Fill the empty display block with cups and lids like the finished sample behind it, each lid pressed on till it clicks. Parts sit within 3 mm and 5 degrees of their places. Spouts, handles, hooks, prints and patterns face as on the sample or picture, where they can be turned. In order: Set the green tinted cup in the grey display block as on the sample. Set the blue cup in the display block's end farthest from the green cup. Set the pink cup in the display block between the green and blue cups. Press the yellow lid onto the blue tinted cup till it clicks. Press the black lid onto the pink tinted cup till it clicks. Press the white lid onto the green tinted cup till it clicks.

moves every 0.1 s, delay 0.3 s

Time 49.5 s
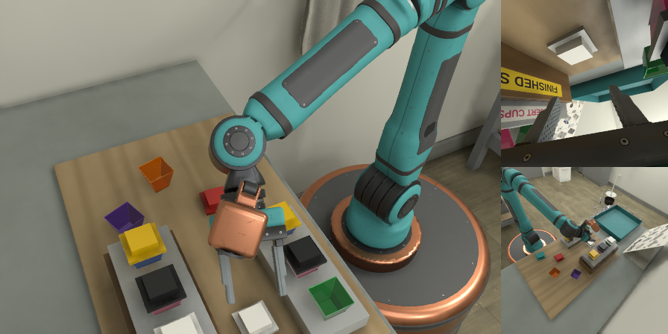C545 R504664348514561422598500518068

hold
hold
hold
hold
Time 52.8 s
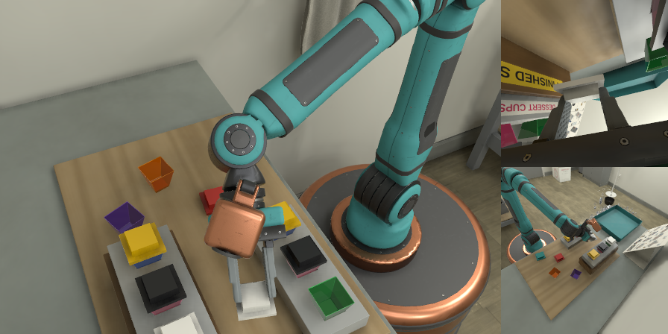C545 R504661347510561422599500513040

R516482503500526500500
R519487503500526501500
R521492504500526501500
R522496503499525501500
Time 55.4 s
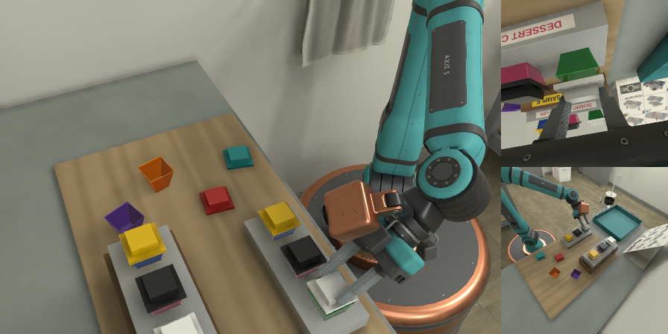C545 R532662352429561465544501410040

hold
hold
hold
hold
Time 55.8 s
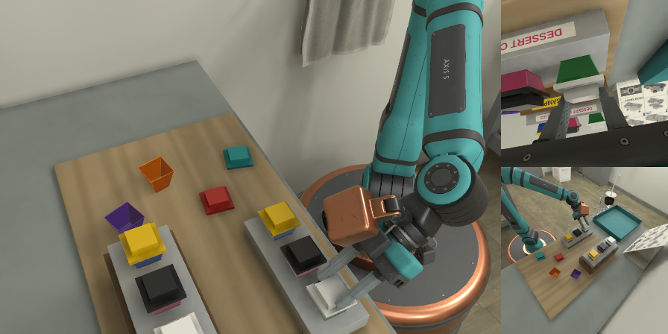C545 R532664351429561465544501410040

R500501501
R499503501
R498506500
R498508500
R497509499
R497510499
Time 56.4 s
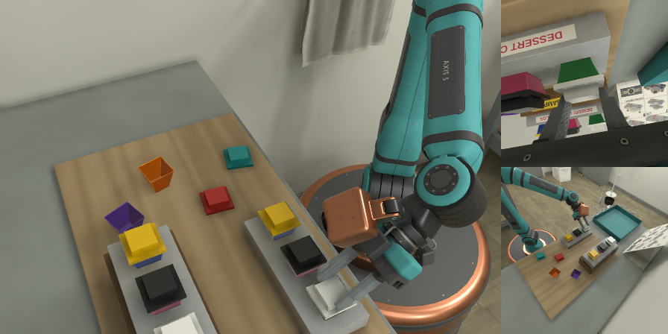C545 R532665351429561465544500410040

hold
R498508499
R499504500
R500500500
R501499501
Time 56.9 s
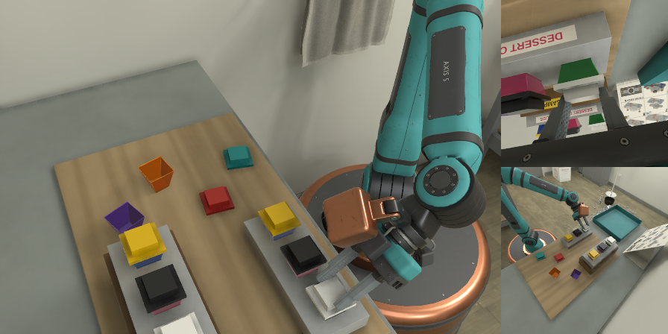C545 R532665351428560465544500410040

hold
hold
hold
R501500501501500500528
hold
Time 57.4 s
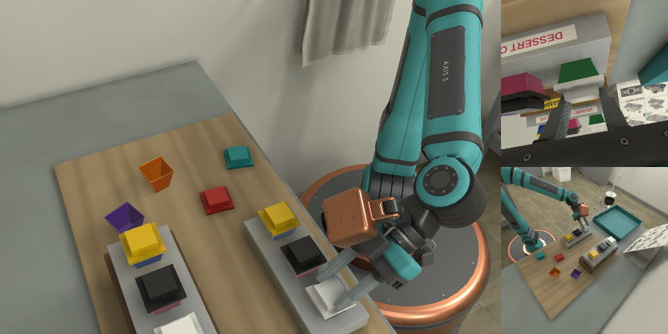C545 R532665351429561465544500410040

hold
hold
hold
hold
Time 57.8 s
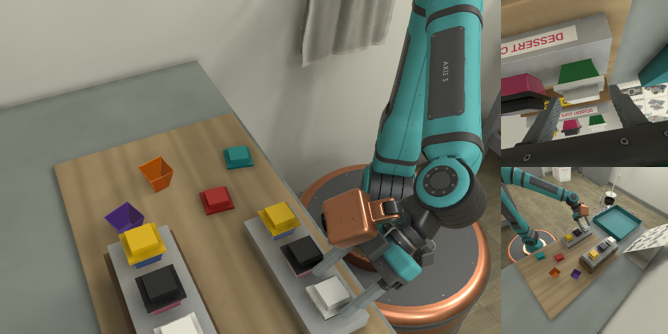C545 R532666351429561466544501410068

R500490501
R501480501
R503465502
R507455504
R513448507
R517447509
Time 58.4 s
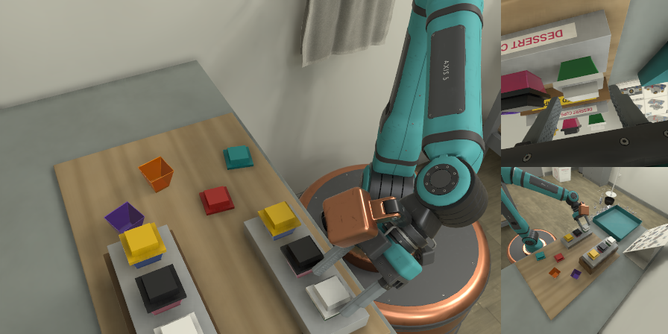C545 R532664351429561466544501410068

R518453510
R515462508
R510476506
hold
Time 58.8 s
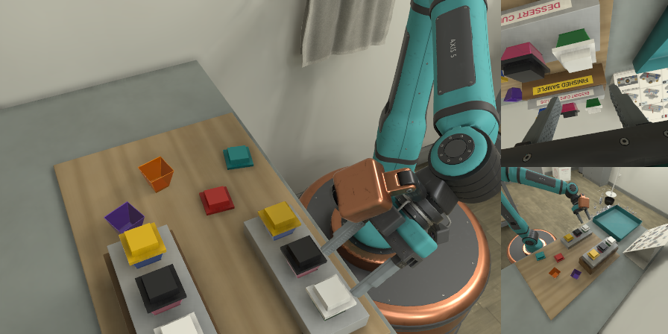C545 R535650353429561466544501410068

R503495502
hold
hold
hold
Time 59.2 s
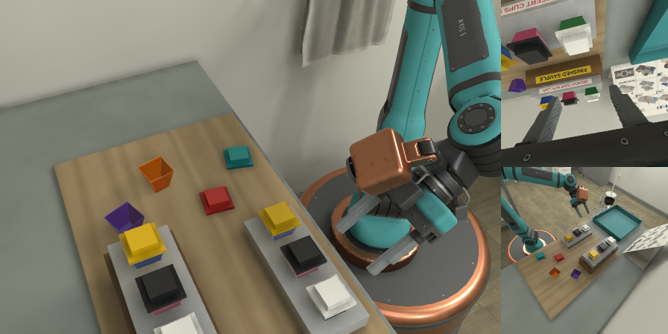C545 R538641355429561466544501410068

hold
hold
hold
hold
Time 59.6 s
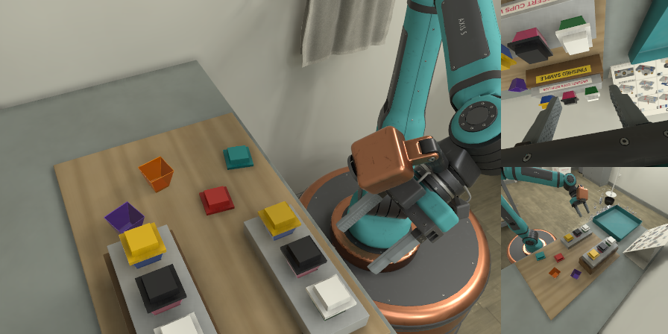C545 R538640355429561466544501410068

hold
hold
hold
hold
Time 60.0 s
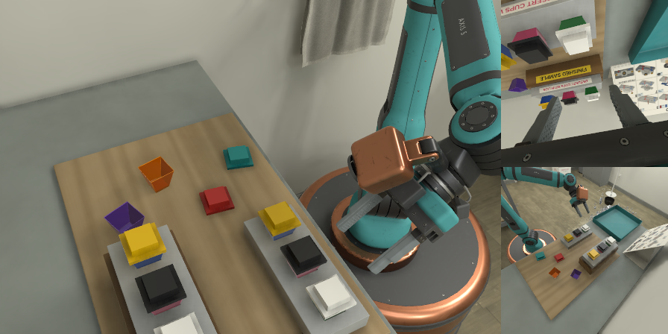C545 R538641355429561466544501410068

hold
